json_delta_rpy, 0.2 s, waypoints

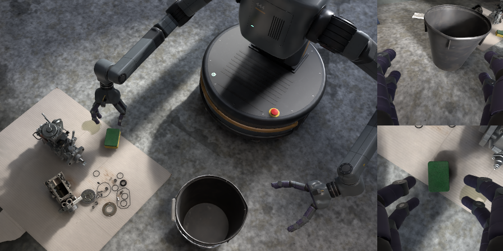R 618 -444 139, 35 22 -91, 54 -84 0, 83, tips 22 -51 176, 22 51 176, -22 51 176, -22 -51 176. L 540 420 290, 69 -57 -45, -61 -79 6, 151, tips 22 88 176, 22 -88 176, -22 -88 176, -22 88 176. Camera 1159 363 1823, -39 -26 -88, -60 80 3

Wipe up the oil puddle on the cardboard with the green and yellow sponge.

{"right": {"position": {"x": 0.0, "y": 0.0, "z": -15.1}, "thumb": {"thumb_x": 0.0, "thumb_y": 0.1, "thumb_z": 0.0}, "index": {"index_x": 0.0, "index_y": 0.4, "index_z": 0.0}, "middle": {"middle_x": 0.0, "middle_y": 0.4, "middle_z": 0.0}, "ring": {"ring_x": 0.0, "ring_y": -0.4, "ring_z": 0.0}}, "left": {"position": {"x": 0.0, "y": 0.0, "z": -16.2}}}
